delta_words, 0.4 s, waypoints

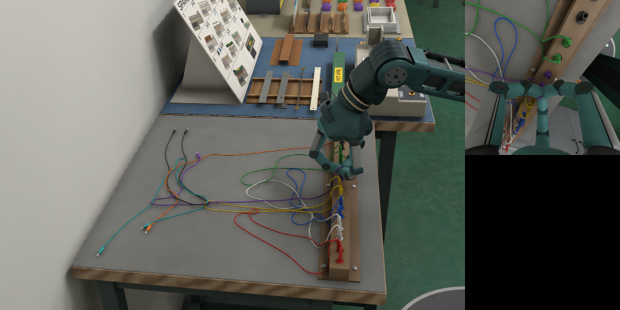R 176 634 903, 0 100 0, 97 0 -23, 1, tips 0 -9 136, 7 4 136, -9 5 136. Base. Camera 677, -3 54 84, 100 6 0

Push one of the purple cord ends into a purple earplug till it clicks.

R right 1 down 6 close 1t500510493i488493490m513493489 B500500500
